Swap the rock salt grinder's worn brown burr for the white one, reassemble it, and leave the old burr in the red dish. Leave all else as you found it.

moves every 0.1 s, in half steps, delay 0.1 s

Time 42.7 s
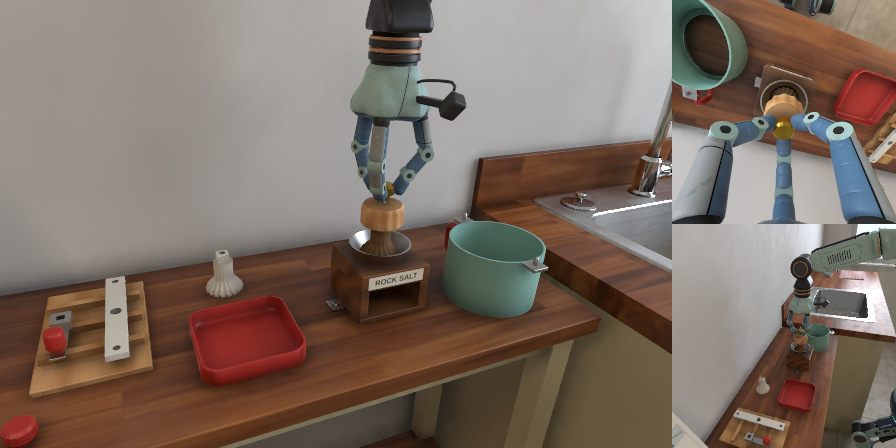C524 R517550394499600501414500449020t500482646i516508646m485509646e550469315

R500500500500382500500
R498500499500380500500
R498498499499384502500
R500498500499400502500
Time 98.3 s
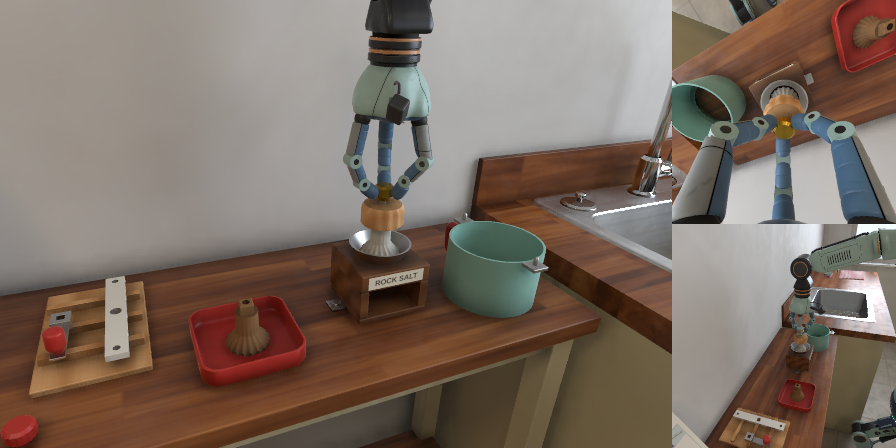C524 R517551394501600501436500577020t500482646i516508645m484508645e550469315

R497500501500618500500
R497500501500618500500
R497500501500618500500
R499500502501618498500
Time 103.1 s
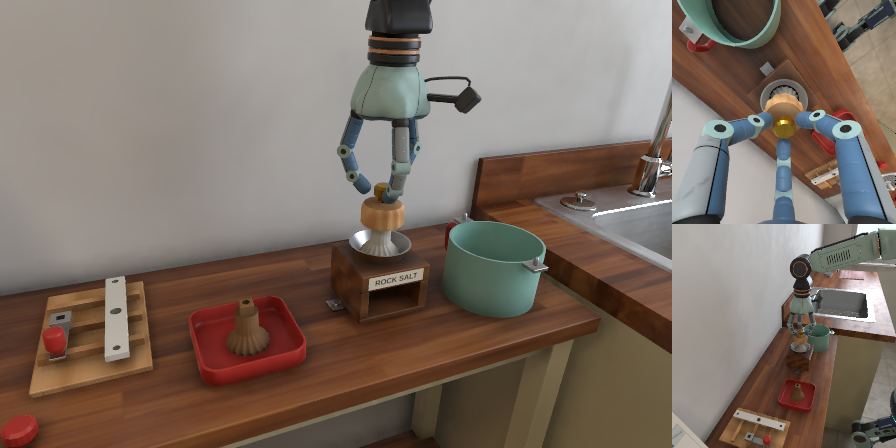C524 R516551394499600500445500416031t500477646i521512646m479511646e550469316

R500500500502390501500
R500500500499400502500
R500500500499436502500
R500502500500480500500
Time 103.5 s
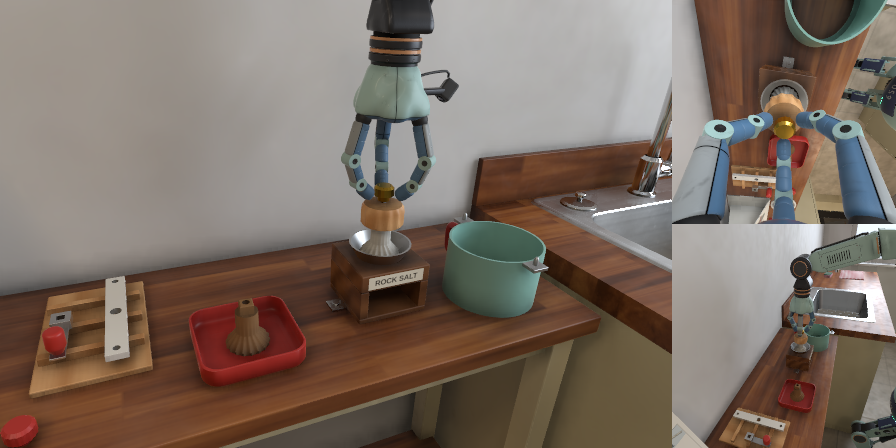C524 R516551394499600500521500402031t500477646i521512646m479511646e550470316

hold
hold
R500500500500500500500t500504500i496498500m503499500
hold
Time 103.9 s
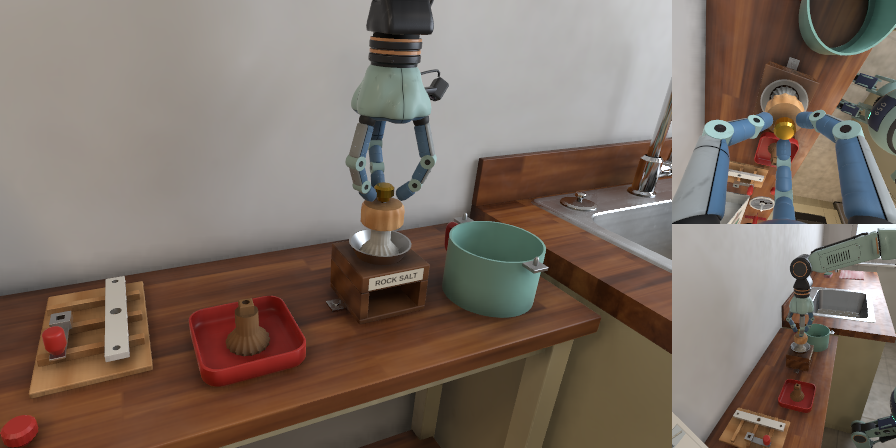C524 R516551394499600500522500403028t500479646i519511646m480511646e550470316

Rt500504500i496498500m503498500
Rt500504500i496497500m503498500
Rt500505500i501500500m503498500
Rt500499500i501500500m504498501
Rt500503498i494497497m504498498
R500500500t500508496i487493494m509495495
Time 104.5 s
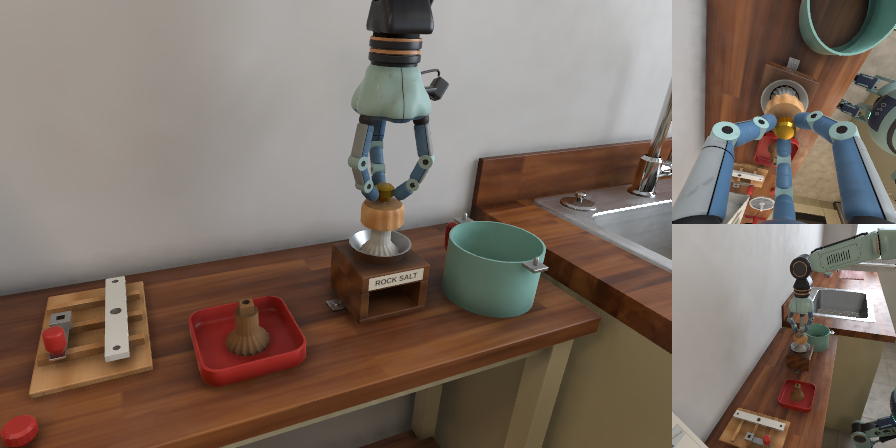C524 R516551394499600500522500403023t500481647i518511647m484509647e550470316

R500500500500506500500t500510496i486492494m510494494
R500500500500532500500
R500500500500562500500
R500500500501590498500
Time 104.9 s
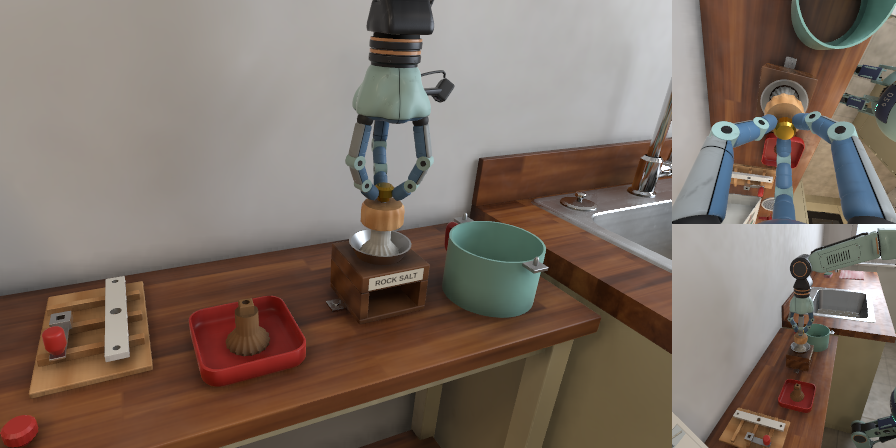C524 R517551394499600500489500401021t500482646i517509647m484509646e550469316

R500500500501606498500
R498500499500614500500t500510496i486492493m511494494
R500500500500618500500t500511495i484492492m513493493
R500500500500618500500t500513494i483491491m514492492
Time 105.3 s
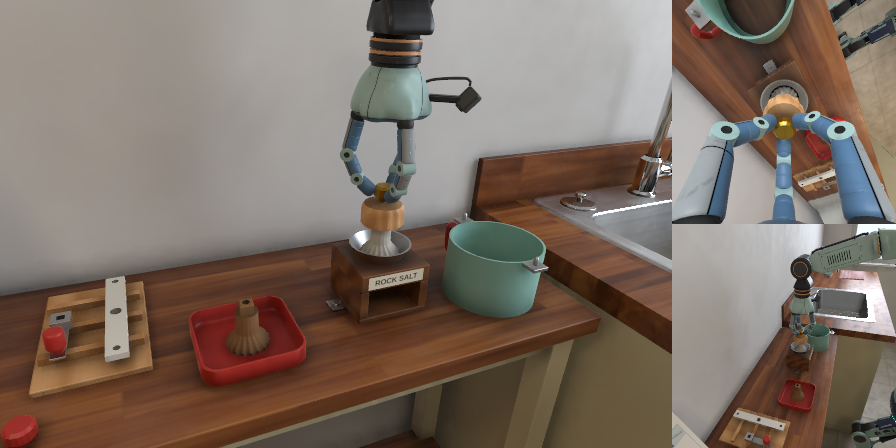C524 R517551394499600501423500436021t500482646i517509647m485509646e550469315

R498500499501618498500
R498500499501618498500
R498500499500618500500i483492491
R498498499500618500500
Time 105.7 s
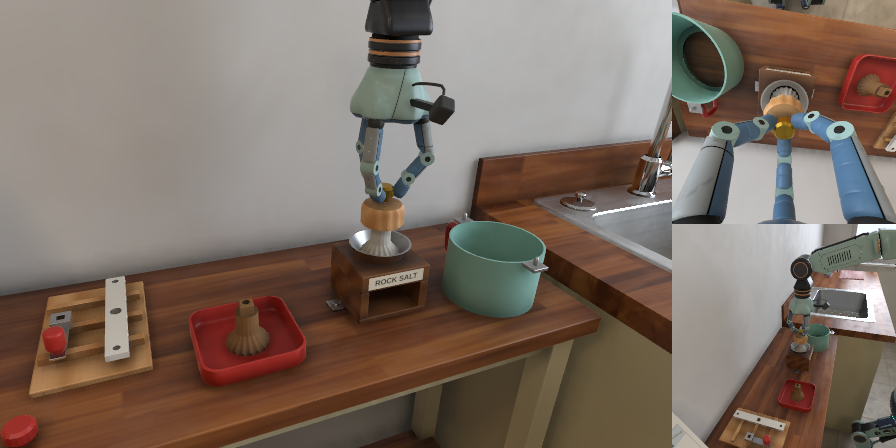C524 R517551394500600501405500532020t500482646i517508646m485509646e550469315

R497500501500616500500
R497500501500616500500
R497498501500616500500
R497500501501618498500
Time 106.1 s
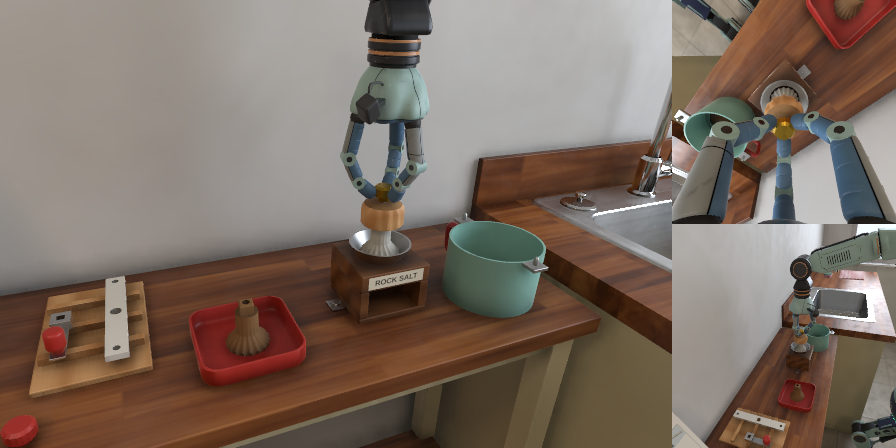C524 R517551394501600500454500589020t500482646i516508646m485509646e550470316

R497500501501618498500i484493492m513491493
R497500501500620500500
R499500502500616500500
R499500502501616498500
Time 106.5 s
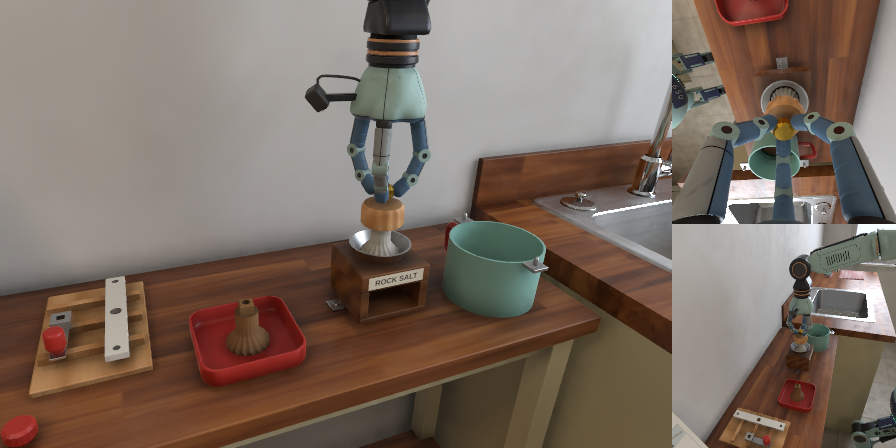C524 R517551394501600499551500586020t500482646i516509646m484508646e549470316

R499500502501618498500
R500500500500616500500
R500500500500616500500m515491491
R500500500501618498500
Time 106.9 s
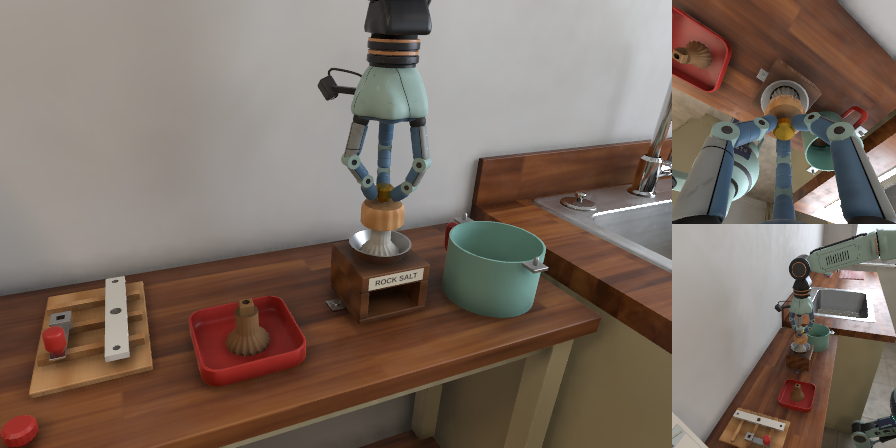C524 R517551394500600499599500514020t500482646i516509646m484509646e550470316

R500500500501618498500
R499500502501618498500
R499500502501612498500
R500500500500600500500
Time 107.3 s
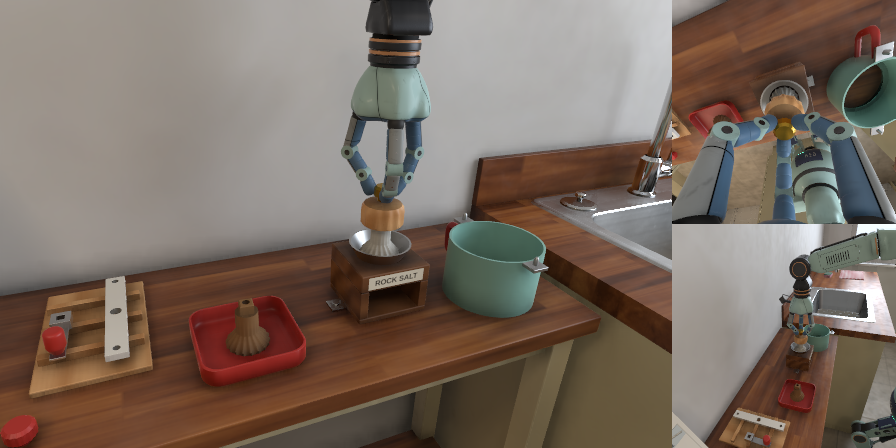C524 R517551394500600499580500440020t500483646i516509646m484509646e550470316

R500500500500576500500
R500500500500544500500
hold
hold
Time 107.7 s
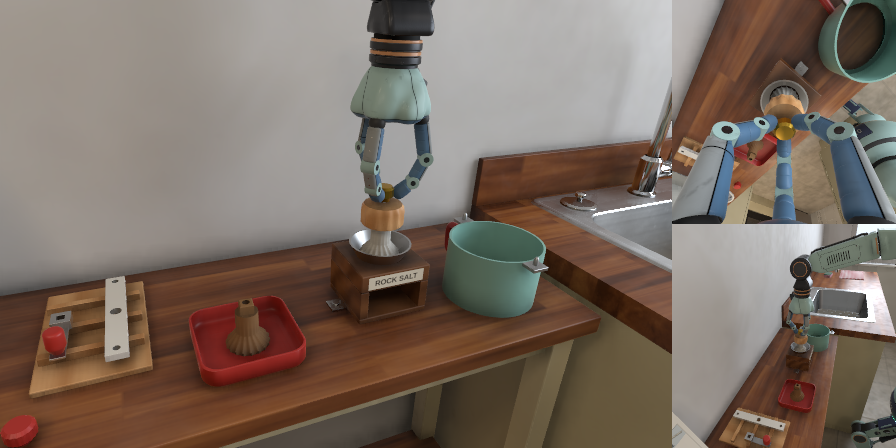C524 R517551394499600500553500415020t500483646i516509646m484509646e550470316

hold
Rt500506497i492496496m507495496
R498500499500496500500t500499500i499500500m501500500
R500500500500486500500t500498500i502501500m498501500
R500500500500470500500t500496500i503502500m496502500
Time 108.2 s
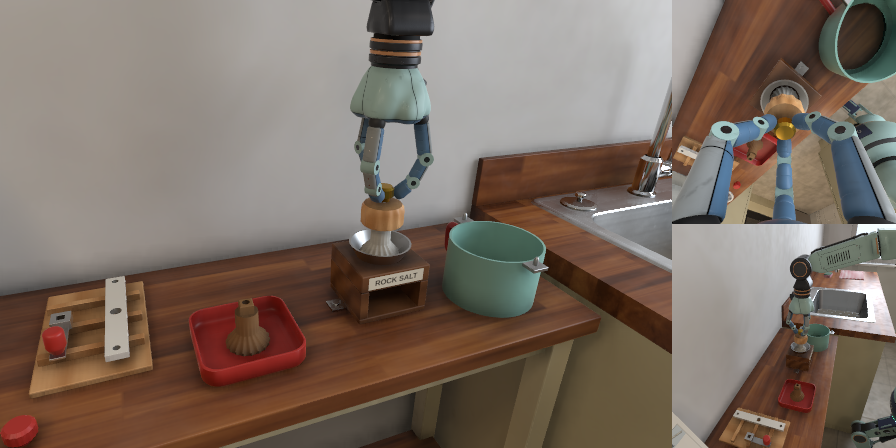C524 R517551394499600500560500420024t500480646i518510647m482510646e550470316

R500500500500436500500
R500500500500402500500
R500500500500384500500t500498500
R500500500499382502500
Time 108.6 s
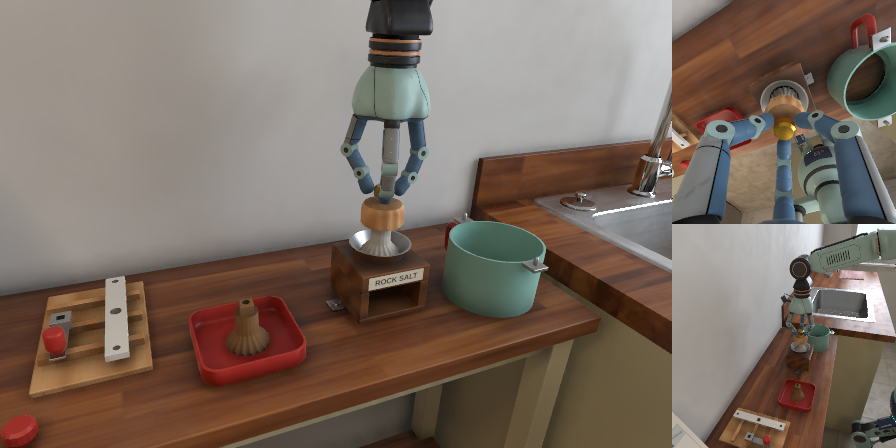C524 R516551394500600499598500482030t500477646i520511647m480511646e550470316

R500500500499384502500m499500501
R500500500500384500500t500499500i501500500
R500500500500384500500
R500500500499384502500
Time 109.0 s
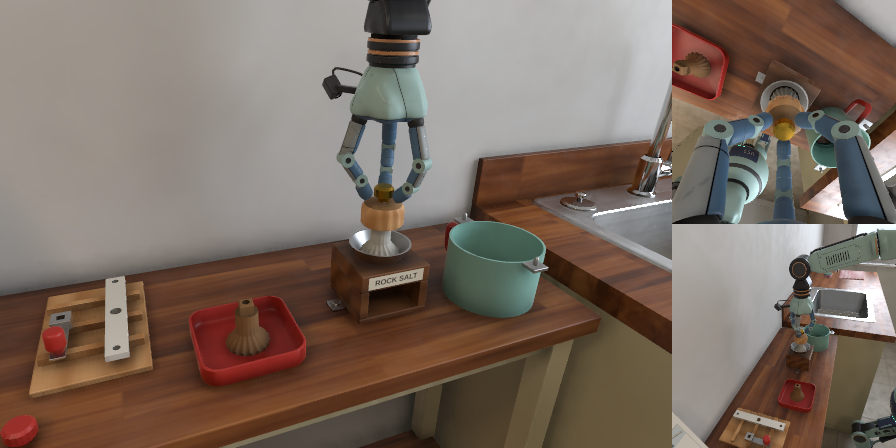C524 R516551394501600500576500565031t500476646i521511647m479512647e550470316

R500500500499384502500
R500500500500382500500
R500500500500380500500
R500500500499384502500
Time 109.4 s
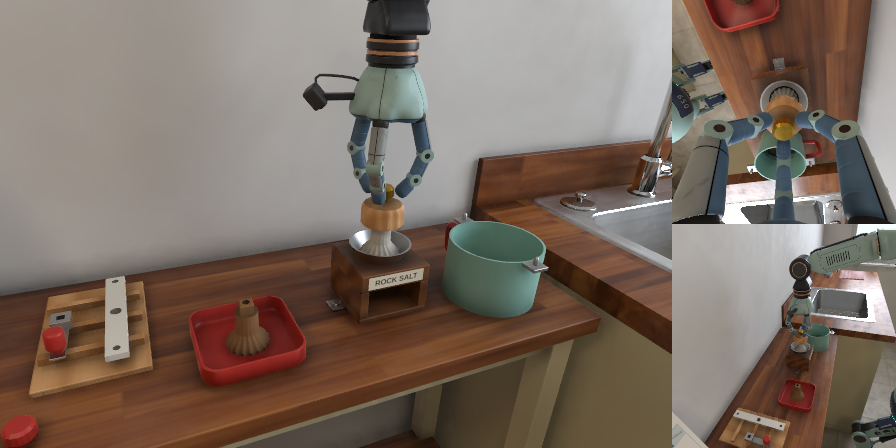C524 R516551394501600500497500600032t500476646i521512647m479512647e550470316

R500500500499382502500
R500500500500382500500
R500500500500380500500
R500500500500382500500
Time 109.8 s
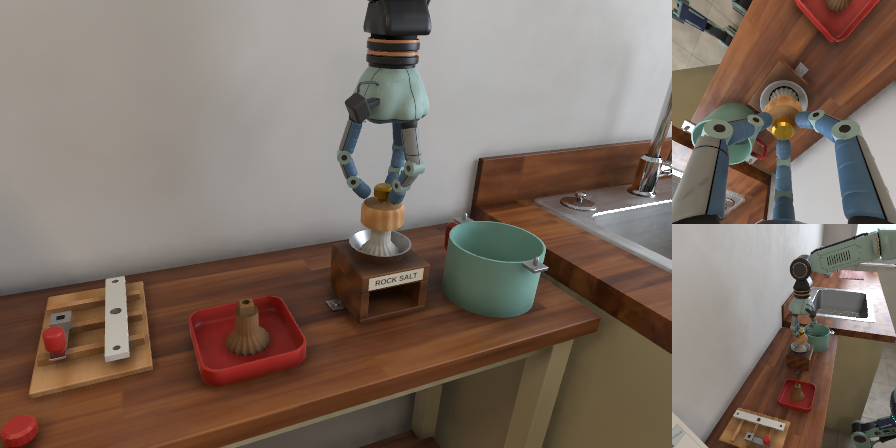C524 R516551394501600501428500569032t500476646i521512647m479512647e550469315

R500500500499382502500
R500500500499380502500
R502500501500384500500
R500500500500384500500
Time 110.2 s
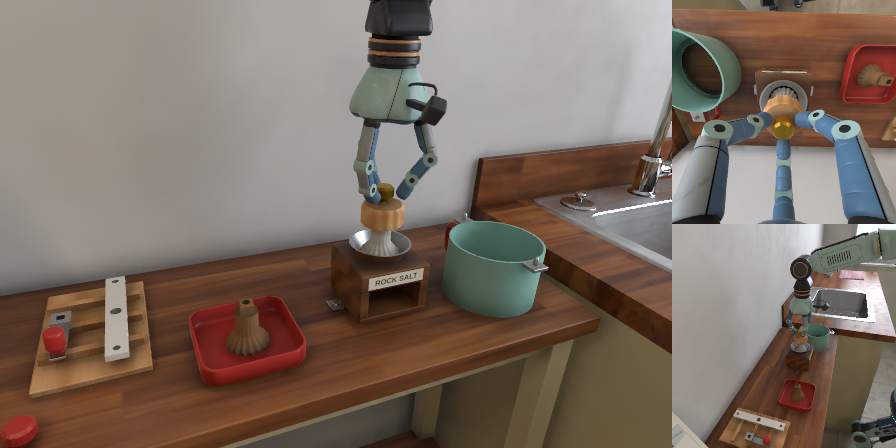C524 R517551394500600501401500486032t500476646i521512647m479512647e550469315

R500500500499382502500
R500500500499382502500
R500500500500384500500
R500500500502384501500
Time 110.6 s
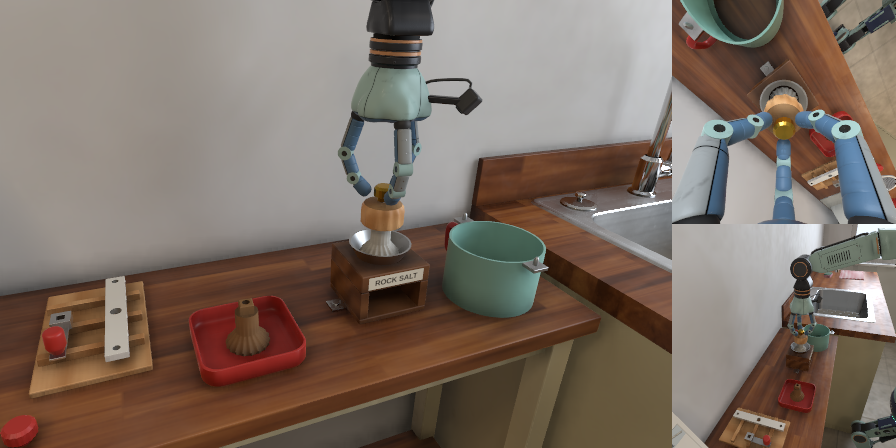C524 R517551394499600500449500414032t500476646i521512647m479512647e550469316

R500500500499384502500
R500500500499392502500
R499500502500434500500
R500500500500474500500
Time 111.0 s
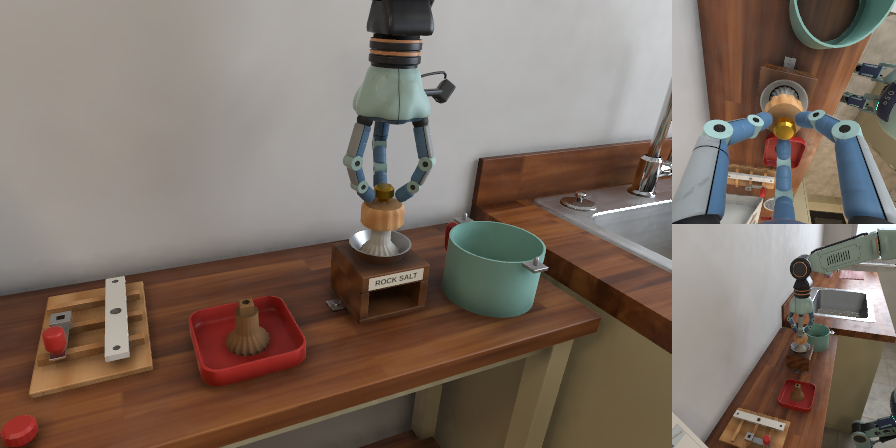C524 R517551394499600500519500402032t500476646i521512647m479512647e550470316

hold
hold
Rt500504500i495498500m505498500
hold
Rt500504500i495498500m505498500
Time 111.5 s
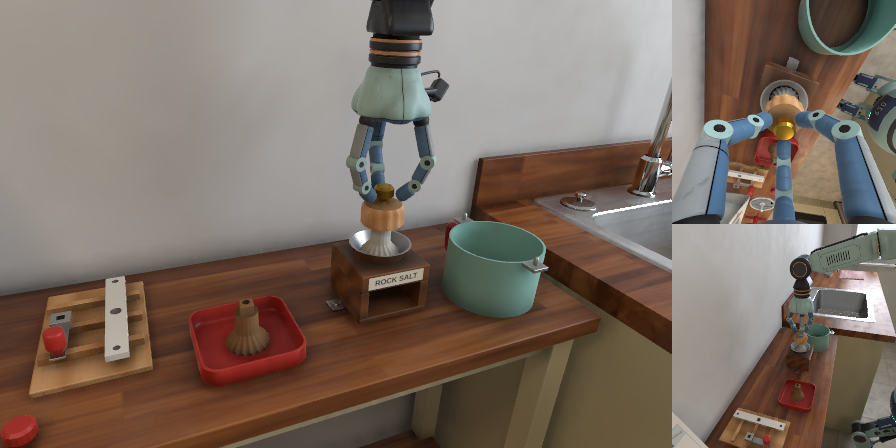C524 R517551394499600500522500402028t500478646i519511647m481511647e550470316

Rt500504500i499500500m505497500
Rt500504500m501500499
Rt500501500i497498499m503498499
Rt500505498i490494496m509495496
Rt500509495i484491492m515491492
R500500500500506500500t500510495i484491492m516491492
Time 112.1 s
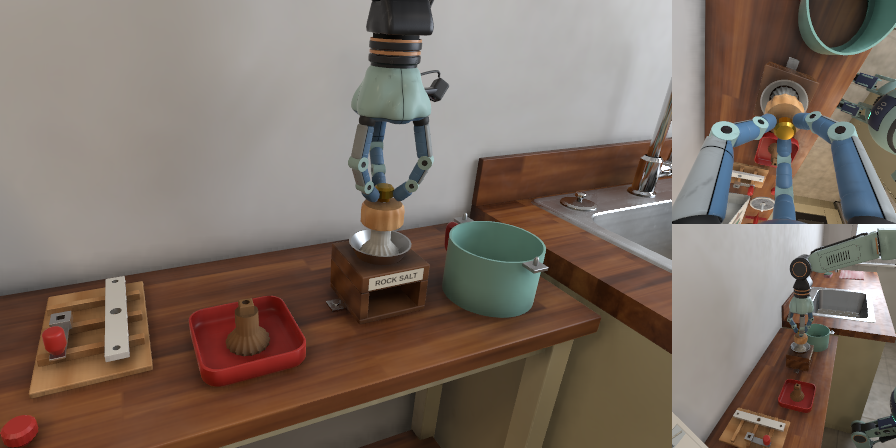C524 R517551394499600499522500402021t500482647i517509647m484509647e550470316

R500500500500532500500t500508496i487494493m512493493
R500500500500562500500i487494494
R500500500501590498500m512493494
R499500502501608498500i487494493m513493493
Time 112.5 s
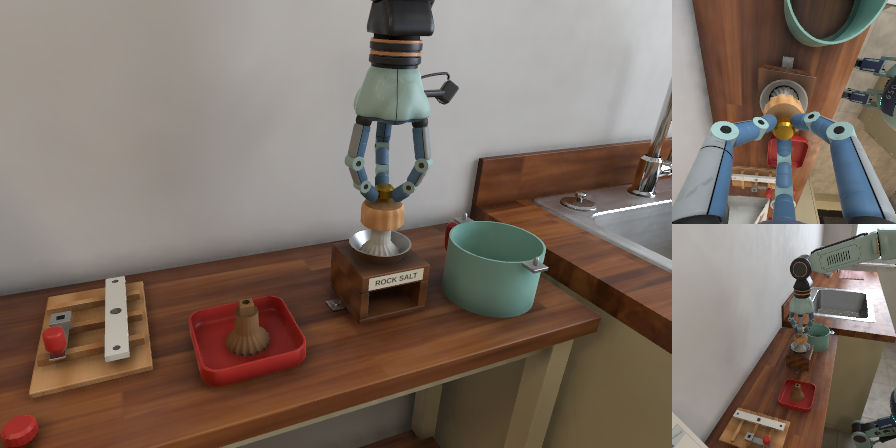C524 R517551394499600500479500402020t500482646i516509647m484509647e550469316

R499500502501616498500t500510495i485493492m515492492
R500500500500616500500t500511495i483492491m516491491
R498500499500618500500t500512495i482491491
R498500499501620498500
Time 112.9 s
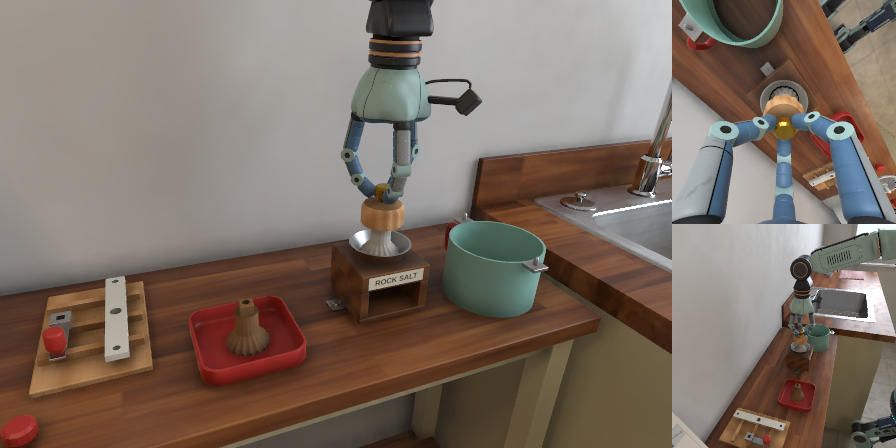C524 R517552394499600501411500455020t500482646i516509646m485509646e550469315

R500500500501618498500t500512494m516491491
R499500502500620500500
R499500502500620500500
R500500500501618498500
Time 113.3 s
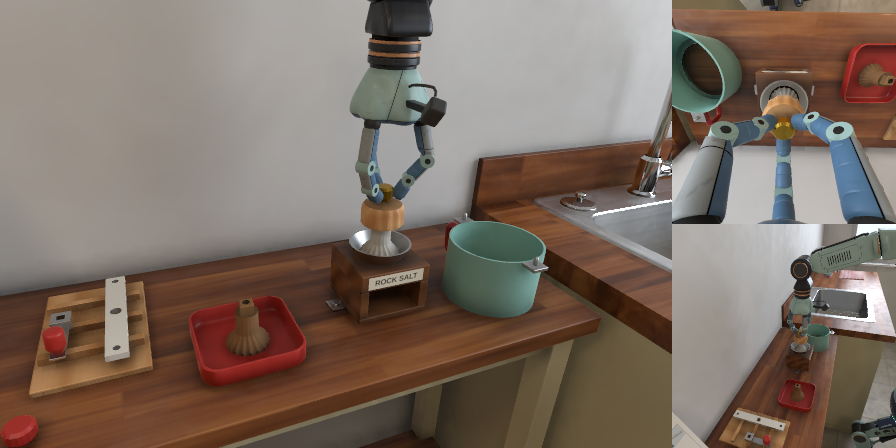C524 R517552394500600501409500541020t500482646i516509646m484508646e550469315

R500500500501620498500
R499500502500620500500
R499500502500618500500
R498500499500616500500i484492491
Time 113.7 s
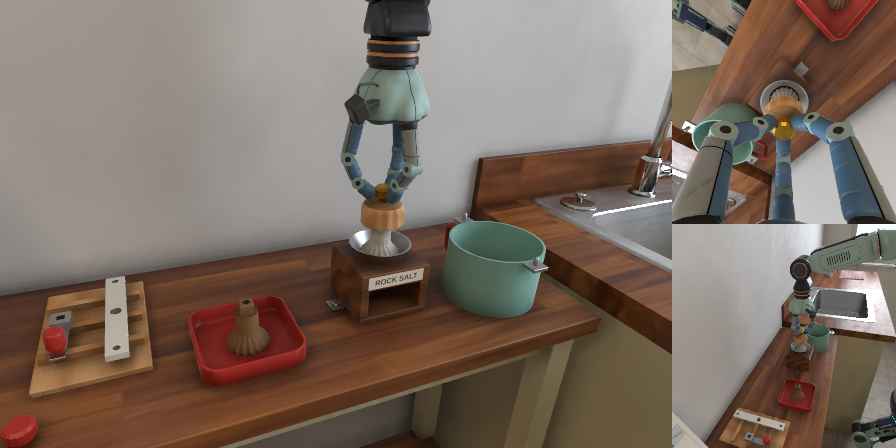C524 R517552394501600500476500597020t500481646i515509646m484508646e550470316

R498500499500618500500
R499500502501618498500
R499500502501618498500
R498500499500618500500
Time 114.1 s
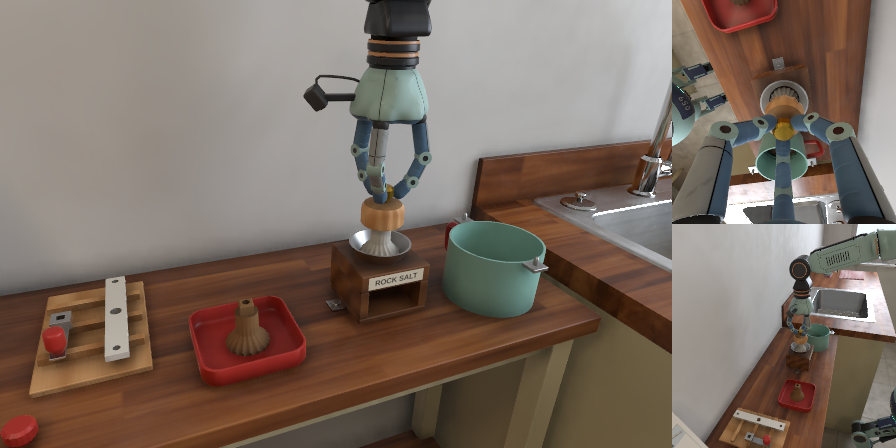C524 R517552394501600500552500585020t500482646i515509646m484508646e549470316

R500500500500616500500
R500498500501616498500
R498498499501618498500i486491492m518492491
R498500499500616500500
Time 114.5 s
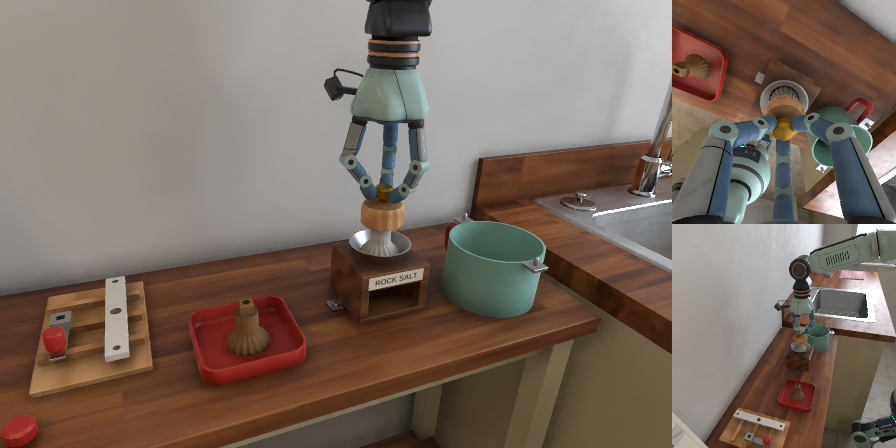C524 R517552394500600499599500513020t500482646i515509646m484508646e550470316

R499500502500618500500
R499500502501614498500
R500500500501600498500
R500500500500576500500
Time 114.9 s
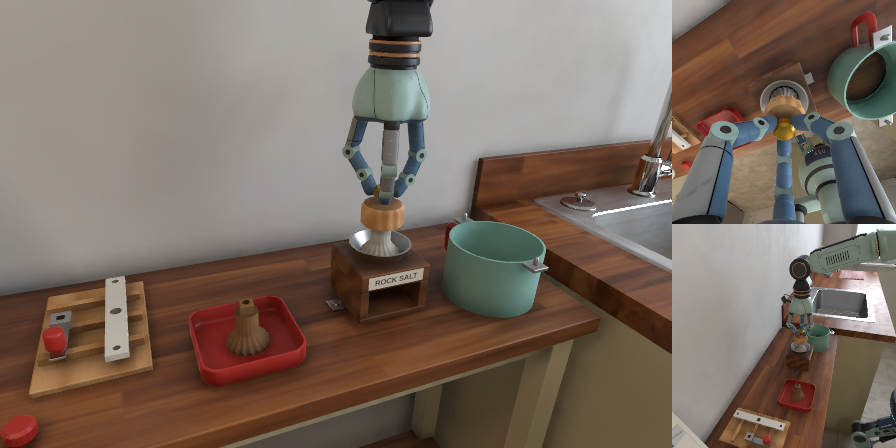C524 R517552394500600499574500433020t500482646i516509646m484509646e550470316

R499500502500544500500
R499500502500516500500t500508497i489494495m512494494
Ri488493494m513493494
Rt500509496i486492493m515492493
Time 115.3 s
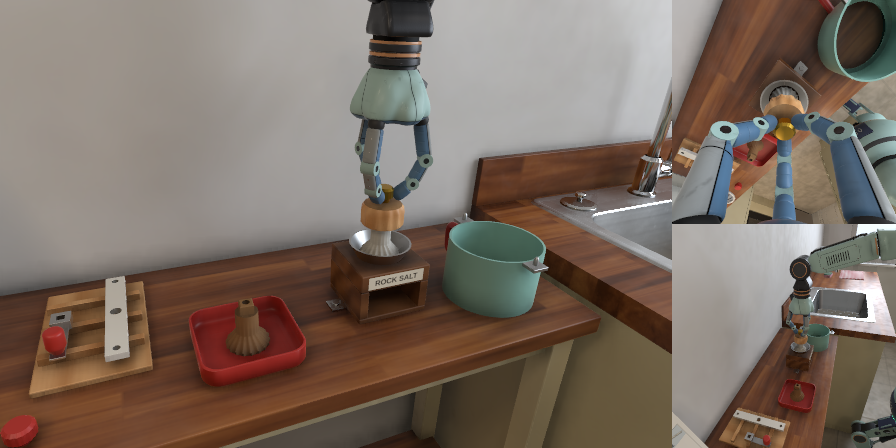C524 R517552394499600499553500415020t500482646i516509647m485510647e550470316

R500500500t500508496i488493494m512493494
Rt500503499i496498498m504498498
R500500500500496500500t500499500i501501500m499501500
R500500500500486500500t500497500i503502500m497502500
R500500500500470500500t500496500i503502500m497502500
R500500500500436500500
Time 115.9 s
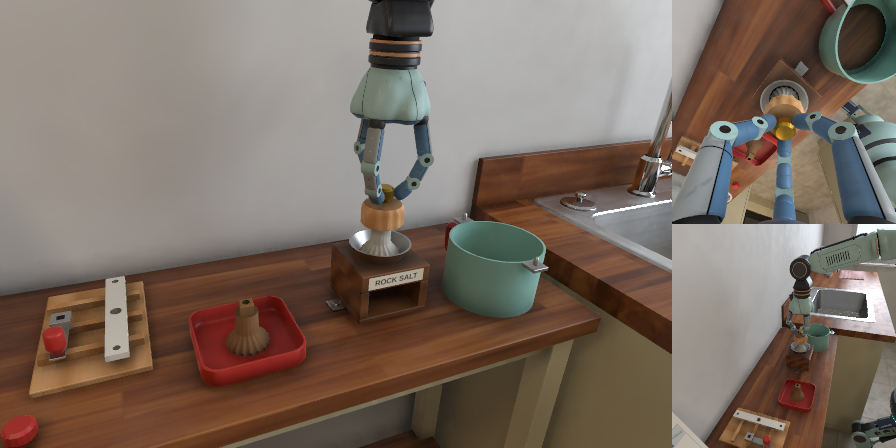C524 R517552394499600499559500420025t500480646i518511647m482511647e550470316

R500500500500402500500i502501500m498501500
R500500500499386502500t500499500
R500500500499384502500m499500500
R500500500499384502500t500499501
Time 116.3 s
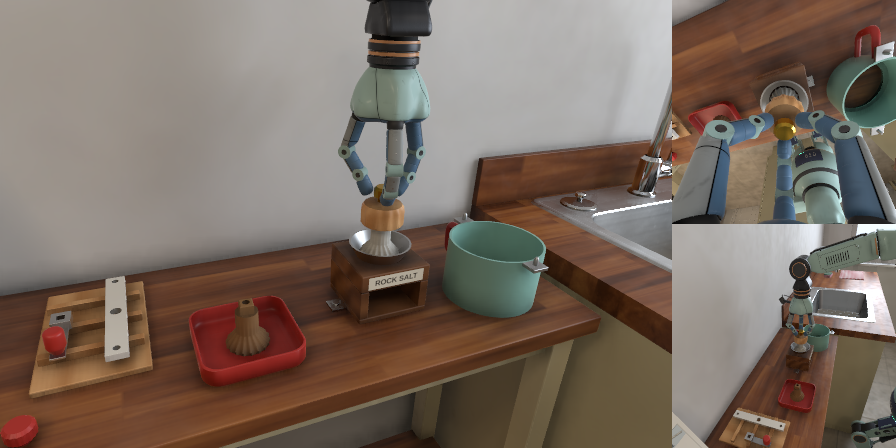C524 R516552394500600499598500480030t500477646i520512647m480512647e550470316

R500500500499380502500
R500500500500382500500t500499500
R500500500500382500500
R500500500499384502500
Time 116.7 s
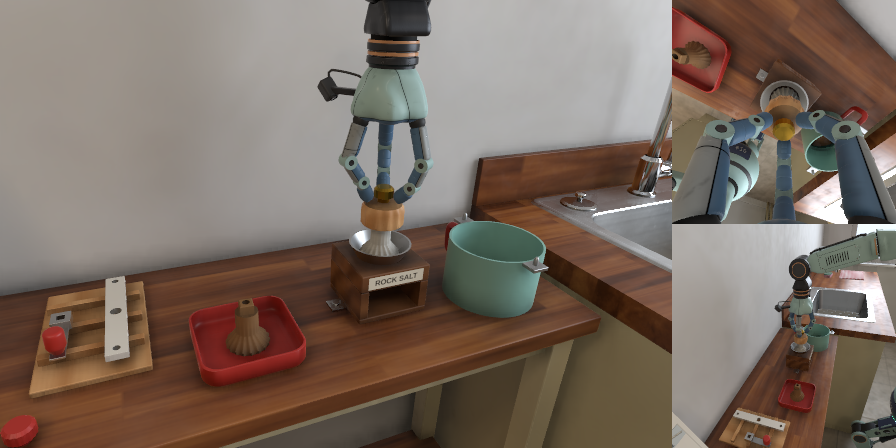C524 R516552394501600499569500573031t500476646i521512647m480512647e549470316

R500500500499384502500
R500500500499384502500
R500498500499380502500
R500500500500382500500
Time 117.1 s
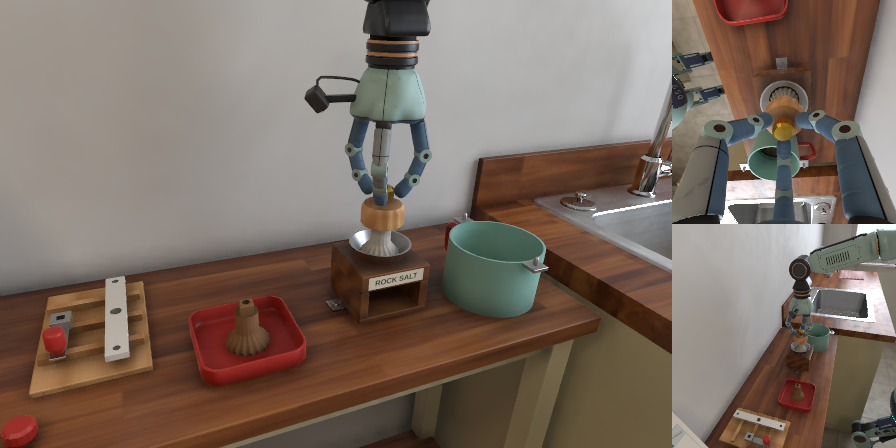C524 R516551394501600500486500599031t500476646i521512647m480512647e550470316

R500500500500392500500
R500500500500432500500
hold
R500500500500496500500
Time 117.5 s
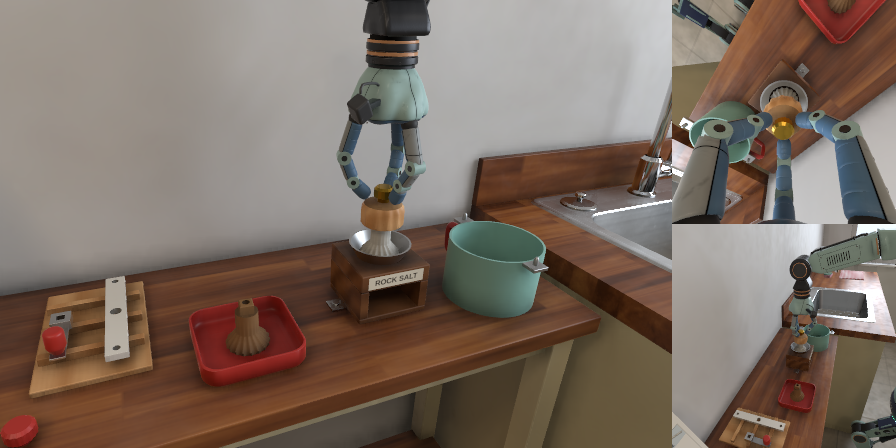C524 R517552394501600501439500579031t500476646i521512647m480512647e550469316

hold
hold
Rt500504500i496497500m505497500
hold
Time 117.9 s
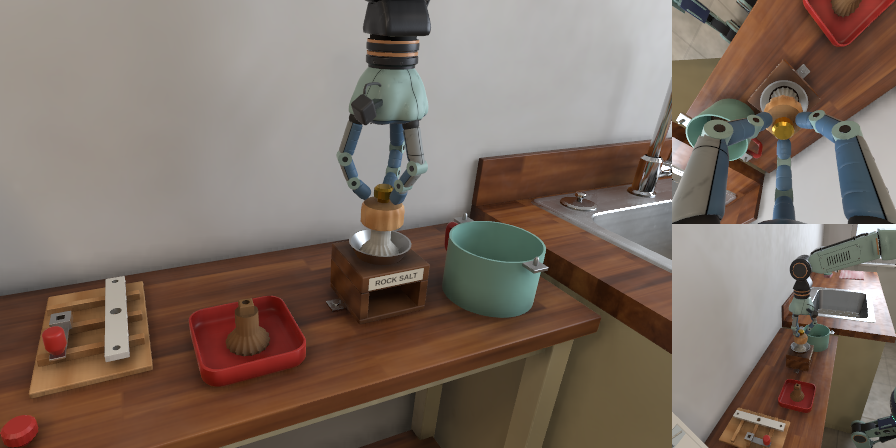C524 R516551394501600501439500579030t500477646i520512647m481511647e550470316

Rt500504500i496497500m505497500
Rt500504501i495497500m505497500
Rt500499500i495497500m501499499
Rt500503499i495498498m506497497
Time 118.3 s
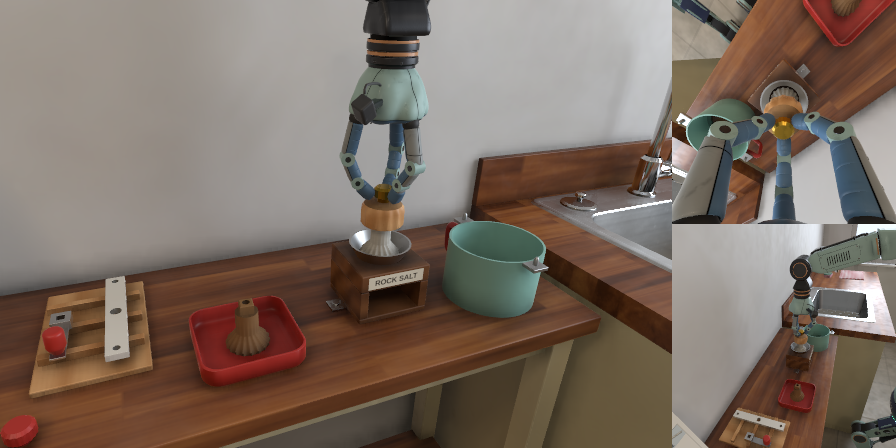C524 R516551394501600501439500579023t500479647i516509648m483509648e550469316

Rt500510495i488493493m514492492
Rt500514493i484491489m519489489
R500500500500506500500i484491491
R500500500500540500500m517490490
R500498500500574500500t500512495
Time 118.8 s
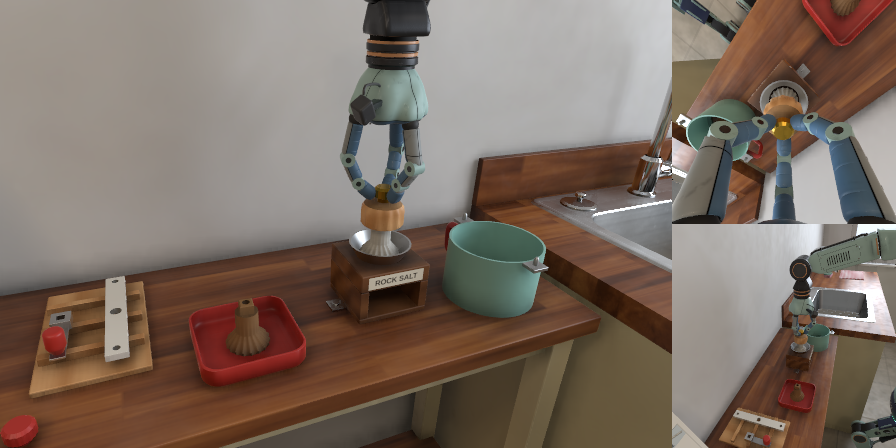C524 R516552394501600501444500583019t500481646i515508646m485509647e550470316

R500498500500588500500
R500498500500592500500t500513494i483491490m518489489
R500498500500592500500t500515493i481490489m520487488
R498500499501590498500t500517492i479489487m522486486
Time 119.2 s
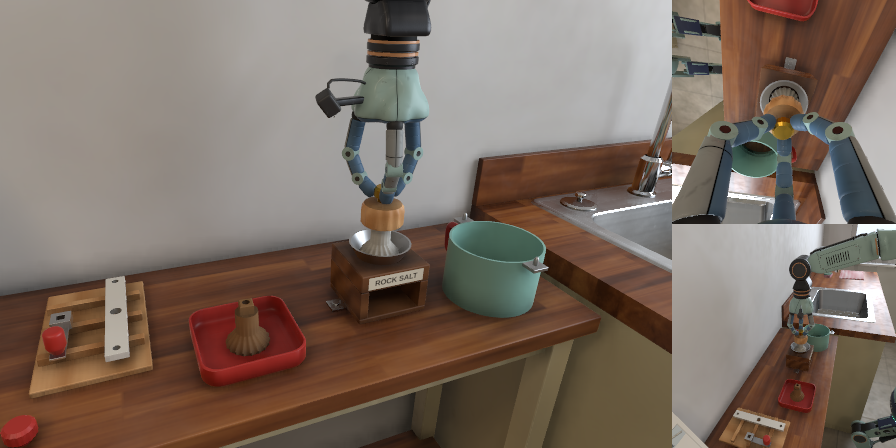C524 R517552394501600500507500600019t500481646i515508646m485509647e550470316

R498498499501590498500t500518491i478488486m523486485
R498498499500588500500t500517491
R498498499500568500500m523485485
R498498499500546500500
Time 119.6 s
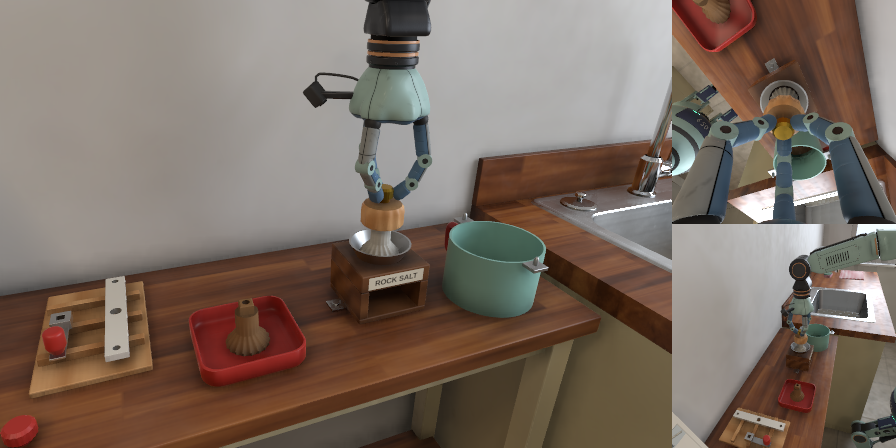C524 R517552394501600499570500572019t500482646i515508646m485509647e549470316

R498498499500536500500
R498498499500534500500
R497498501500534500500
R497498501500532500500
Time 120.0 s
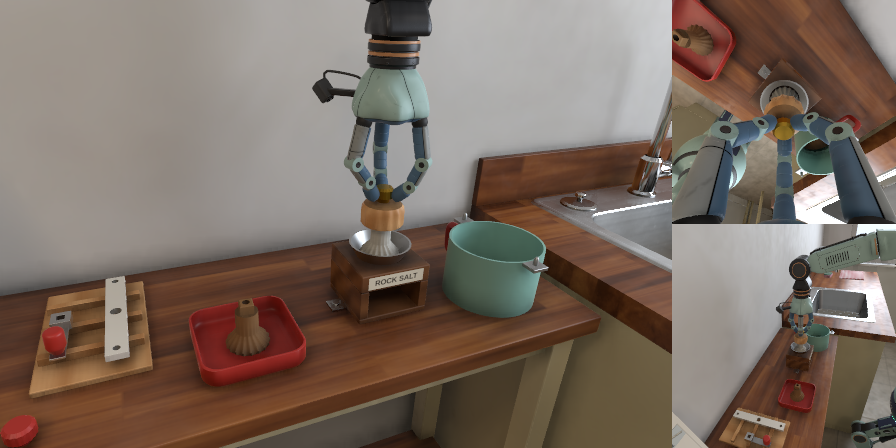C524 R517552394500600499587500550019t500482646i515508646m485510647e549470316

R497498501500532500500
R497498501500534500500
R497498501500534500500i477490486m521482485
R497498501503534499500
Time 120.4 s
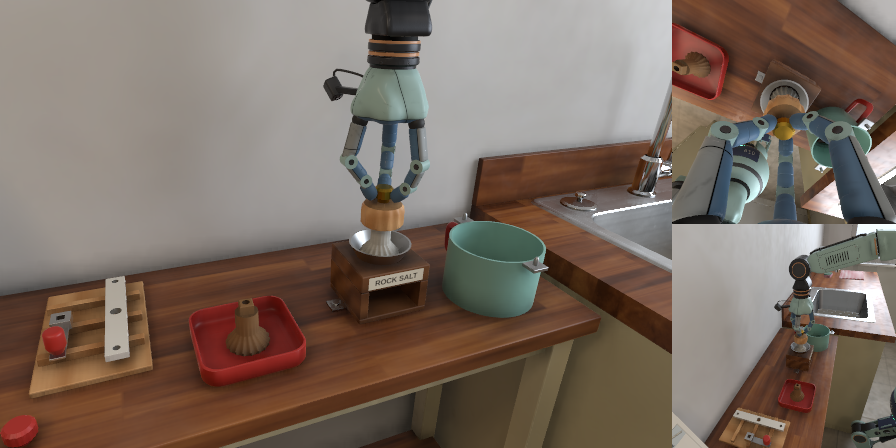C524 R517552394500600499596500527019t500482646i516506646m487512647e549470317

R497498501502524501500i475492486m520480485
R498498499500516500500
R498498499500512500500t500516492i475495486m518477485
R498498499500512500500
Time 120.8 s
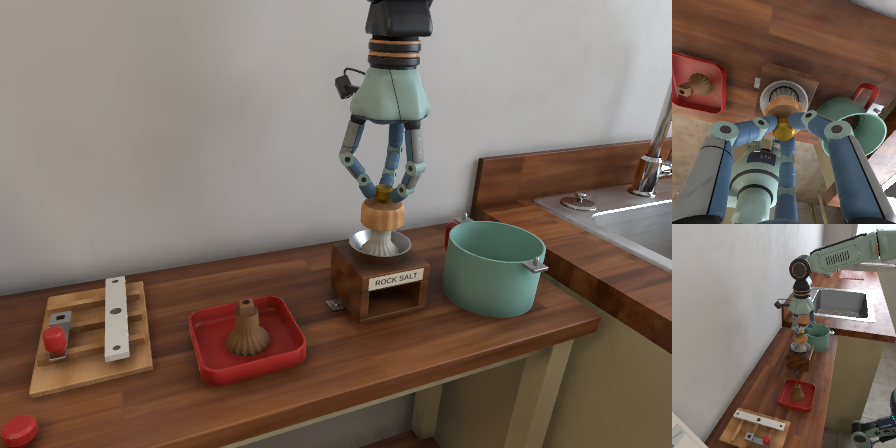C524 R517552394500600499599500513019t500482645i516505646m487513647e550470316

R498498499500512500500
R498498499500512500500i474497486m517476485
R498498499500510500500
R498498499500512500500i474498486m517475484
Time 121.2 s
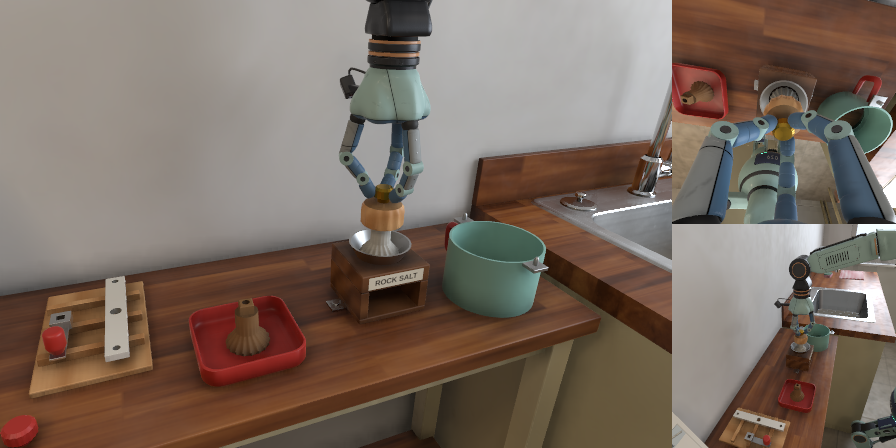C524 R517552394500600499600500504019t500482646i516505646m487513647e549470316

R498498499500512500500
R498498499500512500500m516474484
R497498498500512500500
R497498498500512500500i478493487m516473484
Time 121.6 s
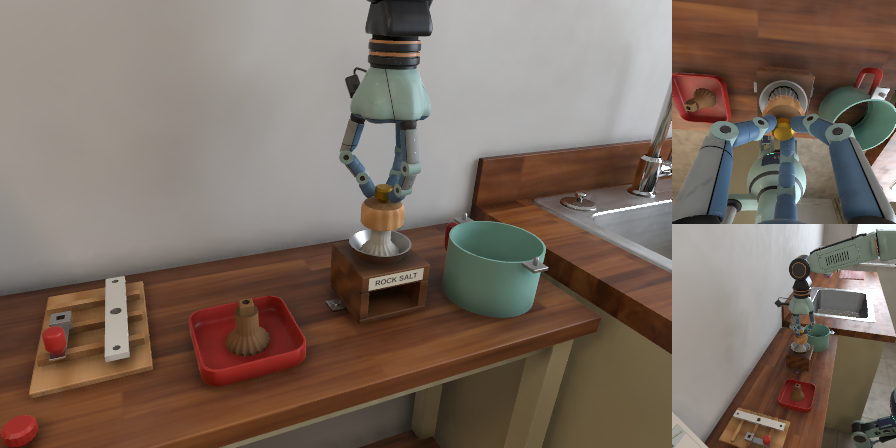C524 R517552394500600499600500495019t500482646i513510645m487512647e549470316

R497498498500512500500
R497498498500512500500t500517491i479492488
R497498498500512500500
R498500499500498500500
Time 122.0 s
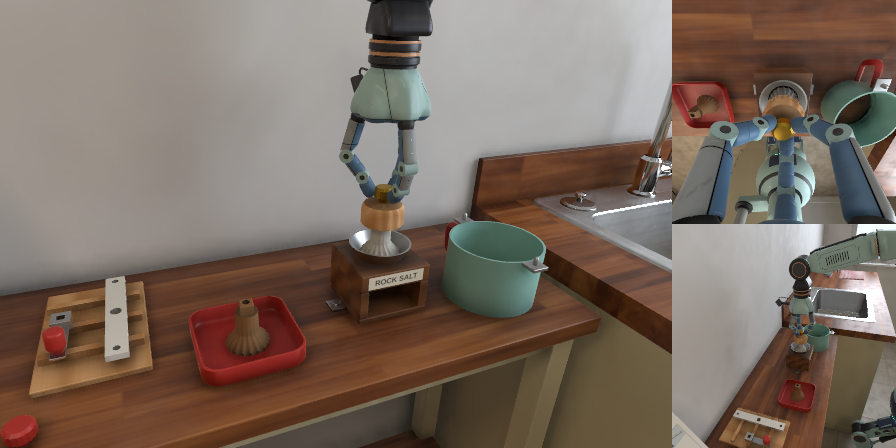C524 R517552394500600499599499487019t500482646i513510646m487512647e550470316

hold
Ri480493489m516473484
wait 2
Rt500514493i484494492m515479487
R498498499t500505498i494498498m506493497
Rt500499500i501500500m499500500
R498496499t500497500i502502500m497501500
